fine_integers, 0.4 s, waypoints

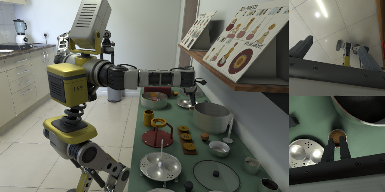R 555 -363 72, 7 -26 -96, -97 -26 0, 14. L 452 330 235, 0 0 -100, 0 -100 0, 110. Base. Camera -513 -813 534, 73 58 -36, 63 -77 4
55455,-36316,7150,23494,-18032,3273,1391,45167,33002,23514,31410,8,3,11000,0,0,0

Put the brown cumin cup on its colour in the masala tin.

55539,-36291,4082,23497,-18020,3271,1391,45165,33010,23483,31410,15,-2,11000,-1,-2,0
